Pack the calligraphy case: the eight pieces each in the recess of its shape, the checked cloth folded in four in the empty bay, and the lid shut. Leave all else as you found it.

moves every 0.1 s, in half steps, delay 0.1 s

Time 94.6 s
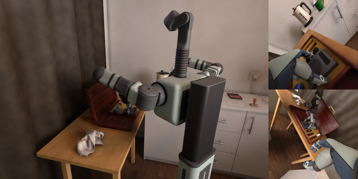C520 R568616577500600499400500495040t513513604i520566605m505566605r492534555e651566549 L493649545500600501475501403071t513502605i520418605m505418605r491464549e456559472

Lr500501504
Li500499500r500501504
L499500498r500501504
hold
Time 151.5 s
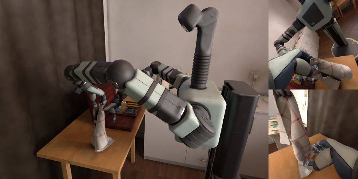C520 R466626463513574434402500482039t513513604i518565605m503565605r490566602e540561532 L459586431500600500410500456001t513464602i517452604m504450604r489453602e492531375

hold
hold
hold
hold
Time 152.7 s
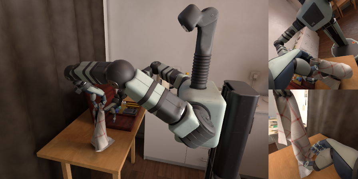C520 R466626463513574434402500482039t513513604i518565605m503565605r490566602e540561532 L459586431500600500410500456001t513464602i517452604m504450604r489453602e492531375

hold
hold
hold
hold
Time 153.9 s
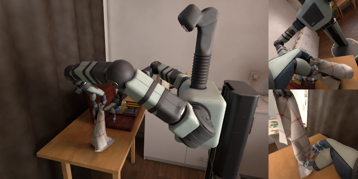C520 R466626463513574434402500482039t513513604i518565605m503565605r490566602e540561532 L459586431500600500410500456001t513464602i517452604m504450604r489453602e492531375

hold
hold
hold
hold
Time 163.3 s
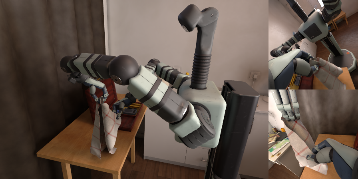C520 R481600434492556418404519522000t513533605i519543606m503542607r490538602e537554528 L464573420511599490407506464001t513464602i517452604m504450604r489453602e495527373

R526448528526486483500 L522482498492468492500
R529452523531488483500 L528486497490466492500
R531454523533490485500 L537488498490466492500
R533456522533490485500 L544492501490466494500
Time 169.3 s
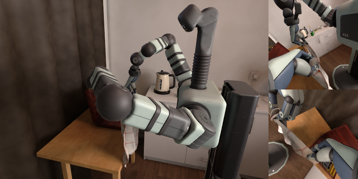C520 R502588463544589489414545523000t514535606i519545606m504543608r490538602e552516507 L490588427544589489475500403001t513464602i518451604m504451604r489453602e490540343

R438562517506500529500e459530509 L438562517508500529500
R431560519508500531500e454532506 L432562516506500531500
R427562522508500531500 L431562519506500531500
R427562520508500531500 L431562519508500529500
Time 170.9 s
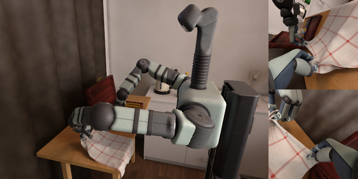C520 R443642479470595508408469524000t513535606i518545606m504542607r490538602e517552504 L431640442469595508475500403001t513464602i518451604m504451604r489453602e478562365

R454528513504500515500 L457532510504500514500
R456524512504500515500 L457528510504500514500
R456524512504500514500 L459526509504500514500
R459524511503500512500 L463524508503500512500
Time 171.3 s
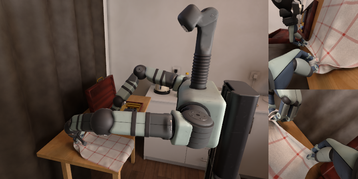C520 R432648482460591511412458523000t513535606i518545606m504542607r490538602e512561501 L420647445460591511475500403001t513464602i518450604m504451604r489453602e478571372

R467520509503500510500 L469520506503500510500
R483510505502500508500e495530495 L483510505
R496500501e498516501
hold
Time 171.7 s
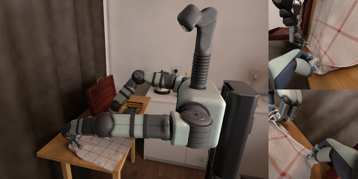C520 R426652483454588512415453522000t513535606i518545606m504542607r490538602e510568498 L414651446455588512475500403001t513464602i518450604m504451604r489453602e478578377

hold
hold
hold
R501498502
R501498502
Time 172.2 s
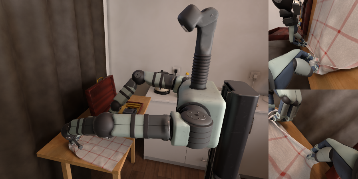C520 R426652483454588512415453522000t513535606i518545606m504542607r490538602e510568498 L414651446455588512475500403001t513464602i518450604m504451604r489453602e478578377

hold
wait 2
Rt500509496i499495498m500497497r499504501 Lt500501500i500502499m500499500r500498500
Rt499498499i499504500m499506498r499511501 Lt500507502i500498500m500497501r500495500
Rt499490499i499510500m499511500r499514500 Lt499511503i500496501m500495501r500492500
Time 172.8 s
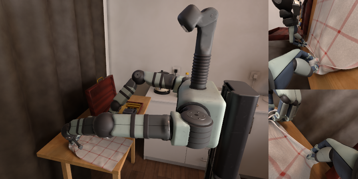C520 R426652484454588512415453522000t513535606i518545606m504542607r490539602e510568498 L414651446455588512475500403001t513464602i518450604m504451604r489453602e478578377

Rt499489499i499513500m500511498r500510500 Lt499511502i500495501
Ri500508499m500509499r501507499
Ri500503499m500504499r501505500 Lt500503500
hold
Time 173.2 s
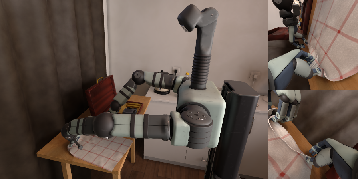C520 R426652484454588512415453522016t512526604i517555606m503553605r489552602e510568498 L414651446455588512475500403017t512475604i518446605m504446605r489445602e478578377

Rr500502500
hold
hold
R502488499499500496500t500498500i500502500m500502500r500502500 L504488499499492498500t500502500i500498500m500498500r500498500
R502478499498500492500 L502478499501482496500
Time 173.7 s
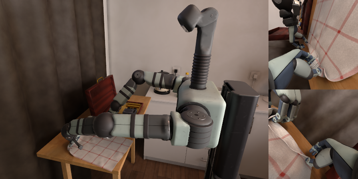C520 R426652484454588512415453522019t512524604i517555605m503555605r490555602e510568498 L414651446455588512475500403018t512476604i518445605m504446605r489445602e478578377

R504468499497500490500 L504468499502474493500i500499500
R508464498497500488500t500498500i500502500m500502500r500502500 L508464498503468489500t500502500i500498500m500498500r500498500
R514464498496500486500t500495500i500505500m500505500r500505500 L513464494503466489500t500505500i500495500m500495500r500495500e499482482
R520470497496500486500t500492500i500508500m500508500r500508500 L521470492503466489500t500508500i500492500m500492500r500492500
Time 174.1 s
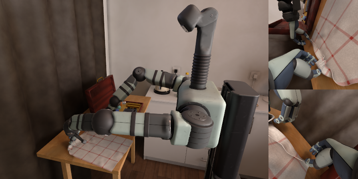C520 R426646483461591510412459523023t512522604i518557605m503557605r490557602e511563499 L415645446458591506493503400022t512478604i518443605m504444605r489443602e478572374

R527476493496500486500t500489500i500510500m500510500r500511500 L526476489503466487500t500511500i500490500m500489500r500489500
R533480493496500486500t501488500i500511500m500511500r500512500 L529478486503466487500t500512500i500489500m500488500r500489500
R536482494496500486500t501488500i500511500m500511500r500512500 L533482483503466489500t500512500i500489500m500488500r500488500
R538484494496500486500t500488500i500511500m500511500r500511500 L535482482503466489500t500512500i500489500m500489500r500489500
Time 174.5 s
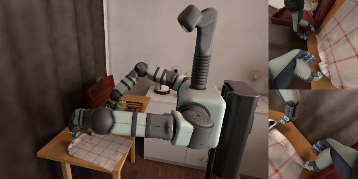C520 R432641482470595508408469524043t512512604i518567605m503567605r490568602e514556502 L420640444467594498519505402043t512488604i518433605m504433605r489432602e478567368

R537484492496500486500t500492500 L535484482503466487500
R537484492496500486500 L535484482503466487500
R537484492496500486500 L535484482503464487500
R537484492496500486500 L535484482503464487500e501496489
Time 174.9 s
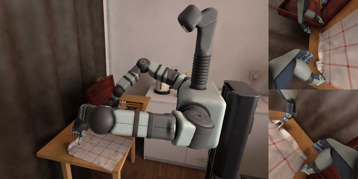C520 R440638481480598505405480525065t513501604i518578605m503578605r490579602e517550504 L427637440476597493544504410065t512499604i518422606m504422605r489422602e478563363

R538484494496500486500 L535484482503466489500
R538484494496500486500 L535484482501466489500
R537484492496500486500 L533484483501466487500
R537484492498500486500 L535484484503466487500
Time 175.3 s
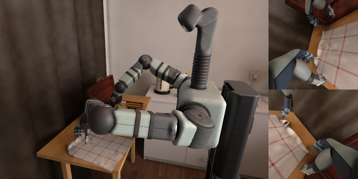C520 R448635479490599502404490525066t513500604i518578605m503578605r490579602e520545505 L435634435487599491567501425065t512500604i518422605m504422605r489421602e479561361

R537484492496500486500 L535484482503466487500
R537484492496500486500e511490509 L534484480503464489500
R537484492496500486500 L535484482503464489500
R538484494496500486500 L535484482503466487500
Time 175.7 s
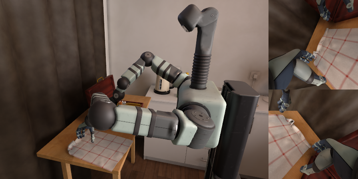C520 R456632478500600500403500525066t513500604i518578605m503578605r490579602e523541506 L442630432499600491584496445066t512500604i518422605m504422605r489421602e480558361

R538484494496500486500 L533484483503466487500
R535486493496500486500 L531486483503468489500
R527488493497500490500 L525488485502474491500e505482509
R519492495498500494500 L520492488500482494500e505482509
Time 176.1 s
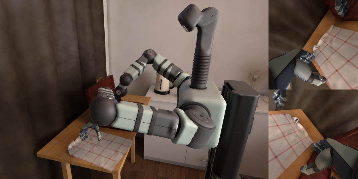C520 R464629476510599497404511525066t513500604i518578605m503578605r490579602e526538508 L449627428509599495594489468066t512500604i518422605m504422605r489421602e480555362

Le502492508
R504498499 L504498499499498498500
hold
L502498499
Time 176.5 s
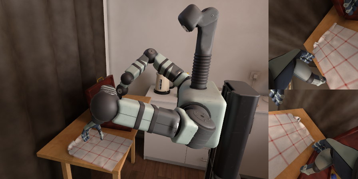C520 R466628475513599496404514525066t513500604i518578605m503578605r490579602e527537508 L451626427513599496596486476066t512500604i518422605m504422605r489421602e481552363

hold
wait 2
L502498501
hold
hold
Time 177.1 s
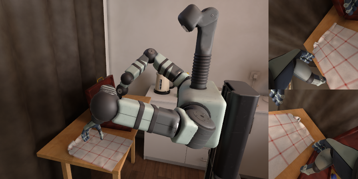C520 R466628475513599496404514525066t513500604i518578605m503578605r490579602e527537508 L451626427513599496596486476066t512500604i518422605m504422605r489421602e481552363

hold
R497516497503504503500 L489516497503506505500
R489534491504510507500 L472536497505510509500
R481552484506516513500 L455554494506514513500
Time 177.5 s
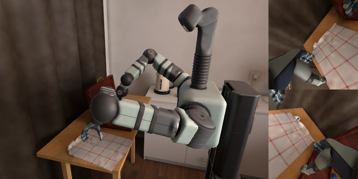C520 R466630475511599497404512527066t513500604i518578605m503578605r490579602e526538507 L450629427511599497596489473066t512500604i518422605m504422605r489421602e481553362

R479564483505518517500 L447564494507518517500
R484562486504516515500 L455562494506518515500
R489554489505512511500 L468554496503514512500
R494548493502508508500 L485546498502506508500
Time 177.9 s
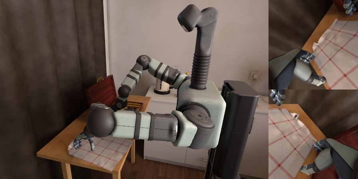C520 R461643472501600500408501539066t513500604i518578605m503578605r490579602e517546499 L439642426501600500592499461066t512500604i518422605m504422605r489421602e479562358

R499544498 L496542499
R502538501500500500500 L501538502
R502532501e490532501 L502534501
R502520501 L502520501
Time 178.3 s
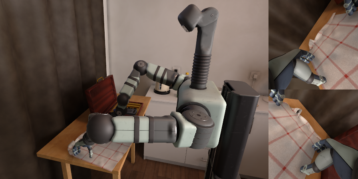C520 R460653472499600501409499541066t513500604i518578605m503578605r490579602e512553496 L437651426498600500591502460066t512500604i518422605m504422605r489421602e478568358

hold
hold
hold
L502498499
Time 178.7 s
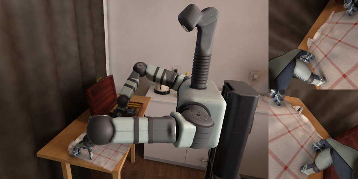C520 R460654472499600501409499541066t513500604i518578605m503578605r490579602e512556496 L437653426498600501591502460066t512500604i518422605m503422605r489421602e478569358

R502502499 L502502499
R502504499 L502504499
R502506499 L502506499
R502508499 L502508499
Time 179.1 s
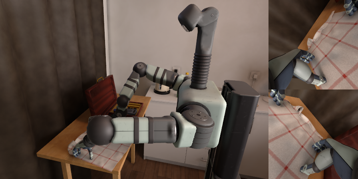C520 R460655472499600501409499541066t512500604i518578605m503578605r490579602e512556496 L437653426498600501591502460066t512500604i518422605m504422605r489421602e478570358

Lt501499501m500499501
hold
hold
Rm501501500
Rt501503500i500498500m501498500r500499500 L504510499499502498500i500501500m500501500r500502500
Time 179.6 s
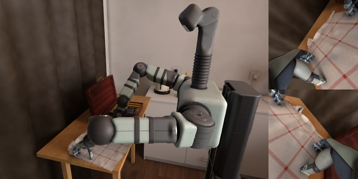C520 R460655472499600501409499541066t512500604i518578605m503578605r490579602e511556496 L437653426498600501592502460066t512501605i518422605m503422605r489421602e478570359

Rt501505501i500497500m500499500r500495500 L504508499t501500500r500503500
Rt501510501i500495501m500497500r500493500 Lt501495500i500503500m500502500r500506500
R502506501501500502500t501515501i500493501m500496500 Lt501490500i500505500m500503500
R502506501 L504508499498502499500t501488500i500506500m500504500r500504500
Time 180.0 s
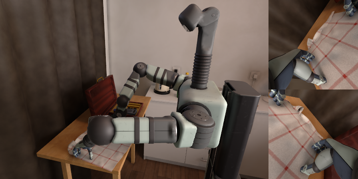C520 R460655471499600500409499541063t512501604i518575606m503577605r490574602e511556496 L437653426498600501591502459064t512500605i518424605m503423605r489425602e478570358

Ri500496500m500497500 Lt501488500i500506500m500505500r500503500
R501506502t501511499i500497499m500497500r500498500 L499508498t501488500i500506500m500506500r500504500
Rt501511499i500497499m500497500r500497500 Lt501489500i500506500m500507500r500505500
Rt501511499i500496499m500495500r500495500 Lt501489499i500506499m500507500r500506500
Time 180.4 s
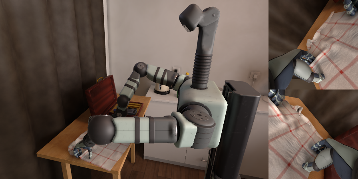C520 R460655471499600500409499541048t512510605i518569606m503573605r490571602e512556496 L437653426499600500591501458050t513491605i518431605m503428605r489430602e478570359

Rt501510499i500494500m500494500r500493500 L501506498t501489499i500506499m500507500r500506500
Rt501509499i500494500m500493500r500493500 Lt501490499i500506500m500506500r500506500
Rt501509499i500494500m500494500r500494500 Lt500491499i500506500m500506500r500506500
Rt501508499i500494499m500494499r500495500 L504506499t500493499i500506500m500506500r500506500
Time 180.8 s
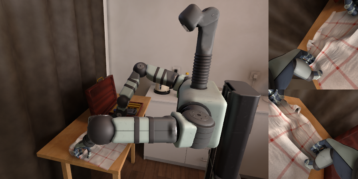C520 R460655472498600501409498541033t513520604i518563605m503567605r490564602e512556496 L437653426499600500591501458033t513482604i518438605m503435605r489437602e478570359

Rt500506499i500494499m500495499r500495500 Lt500493499i500506499m500506500r500506500
Rt500505499i500495499m500495499r500495500 L505508497t500494499i500505499m500506500r500505500
R504506501t500504499i500496499m500496500r500496500 Li500505499r500504500
Rt500502500i500498500r500497500 Lt500499500i500503500m500503500r500504500
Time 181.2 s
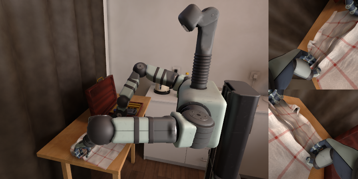C520 R460655472498600501409498541020t513526602i518557604m503561604r490558602e511556496 L437653426498600501591502458019t513474603i518443604m503442604r489444602e478570359

Rt500499501r500498500 Lt500502501
Rt500497501i500501501m500499501r500498500 Lt500504501i500500501m500501501r500503500
R502506499r500498500 L503508497m500501501
Rt500498501i500500501m500499501r500498500 Lr500502500
R504508499t500500501i500498500m500499500r500498500 L503510497t500503501i500498500r500499500
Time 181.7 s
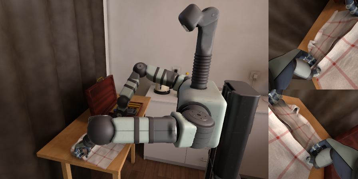C520 R460655472498600501409498541018t513527603i517556605m503558604r490555602e511556496 L437653426498600501591502458018t513475603i518445605m503444605r489448602e478570359

Rt500502500m500498500 Li500499501r500496500
Rt500506499i500496499m500497500r500498500 Lt500500501i499500500m500499500r500498500
R504506501i500495499m500497500 Lt500496500i500503500m500501500r500502500
Rt500506499m500497500 L503508497t500491498i500505499m500503500
R502506501i500496499r500498500 Li500505499r500503500
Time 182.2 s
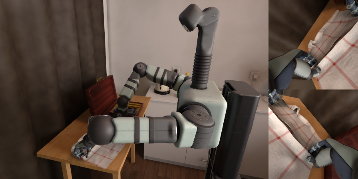C520 R460655472498600501409498541012t513530602i518553604m503556604r490553602e511556496 L437653426498600501591502458017t513475604i517446605m503444604r489446602e478570359

Rt500503499m500498500 Lt500493498i500505499m500503500r500503500
R504506499t500503499m500498500r500498500
Ri500498500r500498500 L505508497t500496499m500502500r500502500
Li500503499
